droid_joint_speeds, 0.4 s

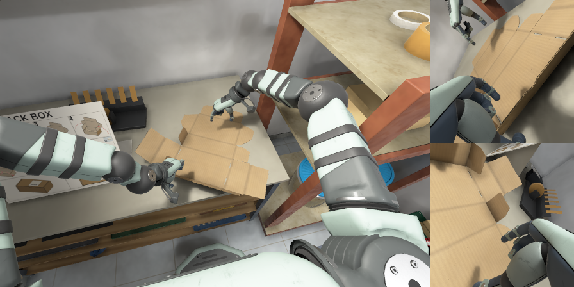R joints 98 20 38 50 5 -51 -95, 627 -157 92, 0 1 -100, 21 98 1, 47, tips 13 -1 104, 13 80 106, 5 37 63, -9 33 55. L joints 117 18 36 127 18 34 -37, 418 54 71, 0 0 -100, -82 57 0, 37, tips 13 -5 96, 13 -71 94, 5 -37 62, -9 -34 55. Torso joints 747. Base. Head -13 55. Camera 126 -16 669, 55 -13 -82, -22 -98 0

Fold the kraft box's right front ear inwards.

[0.00, 0.00, 0.00, -0.01, 0.00, -0.01, 0.00, 0.42, 0.000, 0.000, 0.000, 0.000, 0.000, 0.000, 0.000, 0.000, 0.000, 0.000, 0.000, 0.000, 0.10, 0.12, -0.05, -0.65, -0.28, -0.92, -0.66, 0.57, 0.000, -0.004, -0.005, 0.000, 0.000, 0.000, 0.000, 0.000, 0.000, 0.000, 0.000, 0.000, 0.000, 0.000, 0.000, 0.000, 0.00, 0.00]
